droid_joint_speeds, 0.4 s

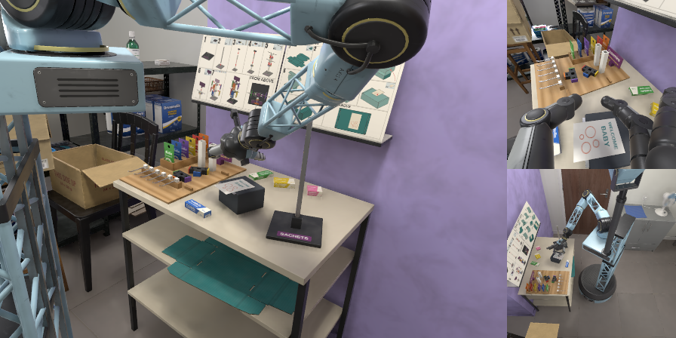R joints 44 88 49 128 -5 1 -23, 462 290 180, -4 85 -53, 100 6 2, 33, tips 0 -29 175, 30 122 159, 0 27 178, -30 125 157. Torso joints 724. Base. Camera 112 -693 552, 39 84 -37, 92 -39 7

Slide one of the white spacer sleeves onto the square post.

[-0.62, -0.09, 0.09, -0.45, -0.31, 0.31, 0.53, 0.78, 0.000, 0.000, 0.000, 0.000, 0.000, 0.000, 0.000, 0.000, 0.000, 0.000, 0.000, 0.000, -0.010, 0.000, 0.000, 0.000]
